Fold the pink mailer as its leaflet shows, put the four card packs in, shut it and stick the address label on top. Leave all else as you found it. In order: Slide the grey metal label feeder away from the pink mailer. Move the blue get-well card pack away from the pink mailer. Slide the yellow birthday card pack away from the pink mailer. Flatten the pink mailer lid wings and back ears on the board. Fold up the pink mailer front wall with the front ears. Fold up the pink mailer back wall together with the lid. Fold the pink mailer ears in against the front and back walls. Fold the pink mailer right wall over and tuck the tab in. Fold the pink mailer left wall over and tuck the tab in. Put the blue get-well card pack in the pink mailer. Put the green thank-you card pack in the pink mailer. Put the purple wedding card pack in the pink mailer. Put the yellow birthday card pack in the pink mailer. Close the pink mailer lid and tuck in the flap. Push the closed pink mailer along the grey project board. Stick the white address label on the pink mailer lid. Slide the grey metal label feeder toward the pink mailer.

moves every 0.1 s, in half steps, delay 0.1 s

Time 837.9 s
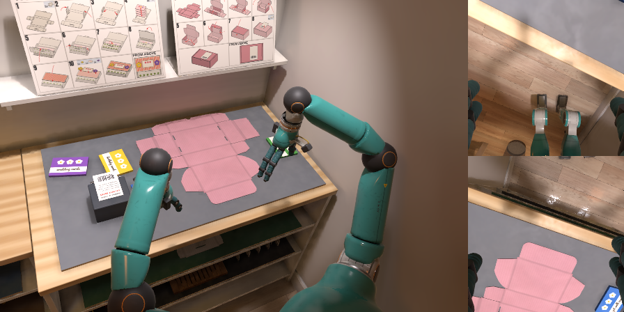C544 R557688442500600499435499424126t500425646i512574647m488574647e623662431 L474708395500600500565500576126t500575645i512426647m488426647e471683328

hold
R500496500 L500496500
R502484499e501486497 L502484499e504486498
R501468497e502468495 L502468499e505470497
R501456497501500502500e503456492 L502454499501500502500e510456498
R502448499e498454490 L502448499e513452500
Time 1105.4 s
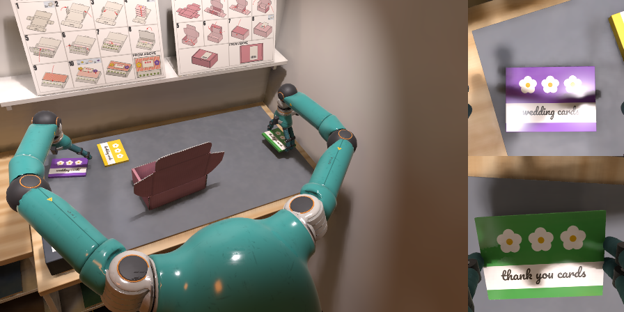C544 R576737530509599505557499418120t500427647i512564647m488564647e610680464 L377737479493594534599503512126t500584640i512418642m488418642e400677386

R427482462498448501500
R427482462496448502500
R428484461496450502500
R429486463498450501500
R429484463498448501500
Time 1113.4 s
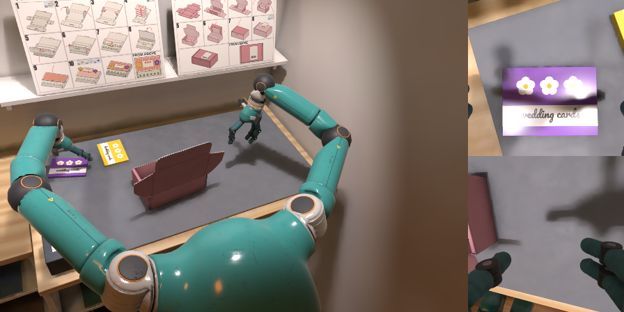C544 R533716499480597487581524553070t500456646i512543647m488543646e605678467 L378741479493594534599503512126t500583641i512418642m488418642e400678387

L504542503t500495502i500504502m500504502
L502524499t500489503i500512503m500511503
Lt500491503i500513503m500512503
L500502500500502500500i500510502
L499502498t500496501i500506501m500507501
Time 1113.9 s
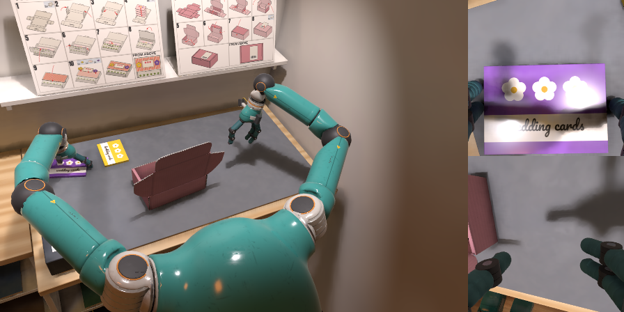C544 R533716499480597487581524553070t500456646i512543647m488543646e605678467 L379749480493594534599503511125t500573645i512431646m488430646e400682388

Lt500495500
L499502498499500503500t500497501i500501501m500501501
Lt500497502i500503501m500503501
L501500497t500493504i500506502m500506502
L505498491498502501500t500491504i500508502m500508502
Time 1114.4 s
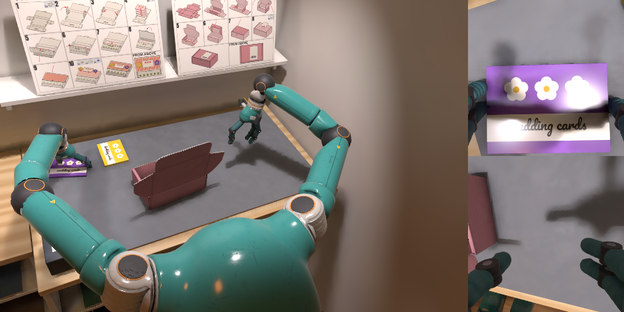C544 R533716499480597487581524553070t500456646i512543647m488543646e605678467 L379749479493594534599504510121t500572645i512434647m488432647e400682388

L509498482i500506501
L513498472t500491502i500505501m500509502
L518500463i500502500m500511502
L520500458
L521500459m500512502
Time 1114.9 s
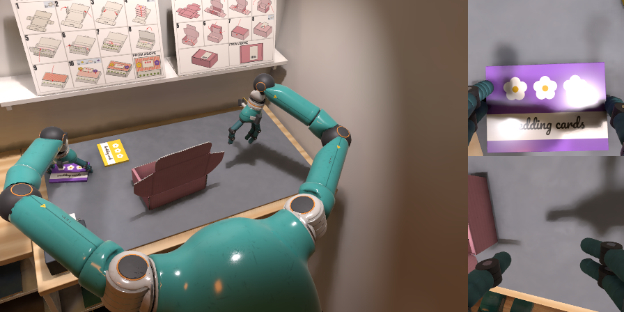C544 R533716499480597487581524553070t500456646i512543647m488543646e605678467 L382748472493594534599504509116t500569647i512439648m488432647e396679381

L518500467
L511500477500500500500t500494502m500509502
L506500489t500498501m500503501
Lt500501500i500499500m500499500
L501500502500500500500t500502500i500497500m500497500
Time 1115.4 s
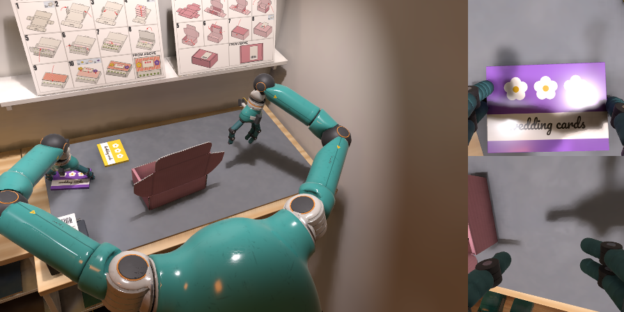C544 R533716499480597487581524553070t500456646i512543647m488543646e605678467 L386748466493594534599504510117t500570646i512439648m488432647e392677373

L501498502t500499500i500499500m500499500
L500496500496498497500t500501500i500498500m500499500
L500494500492496497500t500505499i500492500m500495500
L500490500480494496500t500513494i500482495m500488495
L500486500472492493500t500511495i500483495m500489496
L500484500470490492500t500507496i500488495
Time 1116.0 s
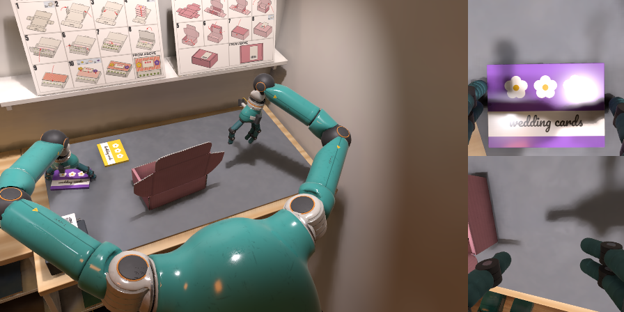C544 R533716499480597487581524553070t500456646i512543647m488543646e605678467 L385747466494596527599503512126t500576645i512430647m488425646e394676377

L500484500471492494500
L502490499480496496500m500499499
Li500499499
hold
hold
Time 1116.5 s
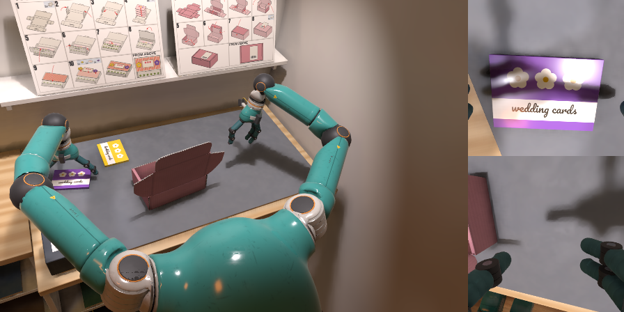C544 R533716499480597487581524553070t500456646i512543647m488543646e605678467 L386744465498600507598501517126t500583641i512418643m488419642e401677388

L499520498496498500500t500497502i500503502m500503502
L499536498493498499500t500496502i500503501m500501500
L500532500t500496502i500503502m500502501
L500512500t500489504i500510504m500509504
Lt500490503i500510503m500509504
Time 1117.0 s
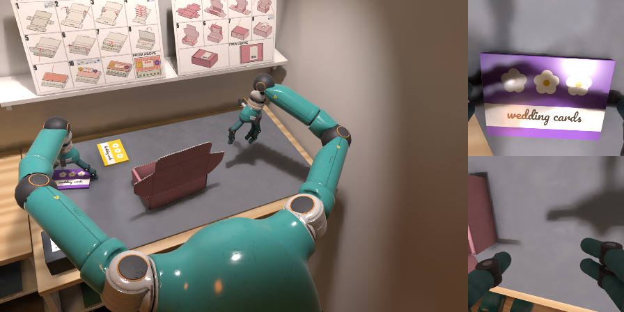C544 R533716499480597487581524553070t500456646i512543647m488543646e605678467 L386749465499600504598501518126t500580643i512421644m488420643e402680390

Li500511502m500509503
Lt500495501m500508502
Li500505500m500506500
Lt500505499i500502501m500501501
Lt500501501i500506502m500504501
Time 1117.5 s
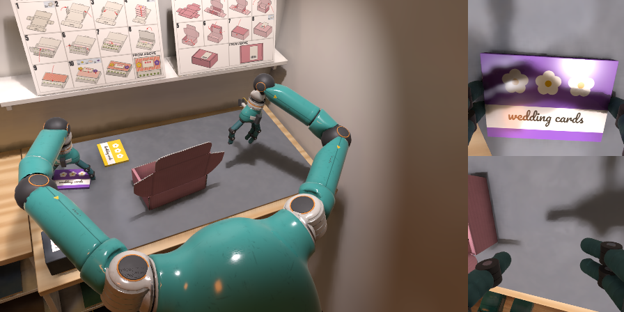C544 R533716499480597487581524553070t500456646i512543647m488543646e605678467 L386749465499600504598501518122t500571645i512432646m488432646e402680390

Lt500494503i500509503m500507503
Lt500489504i500512503m500511503
Li500510502
Lt500487504i500513501m500512501
Lm500511501
hold
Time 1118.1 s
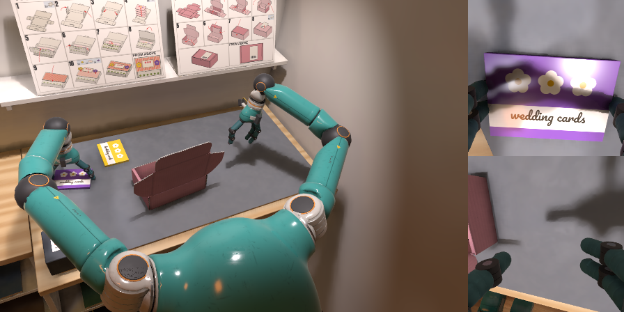C544 R533716499480597487581524553070t500456646i512543647m488543646e605678467 L386749465498600504598501518120t500573646i512436647m488435648e402680390

L500500500t500486504m500509501
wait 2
L501494502
L504464500
L513432500500496500500
L540426501500488500500
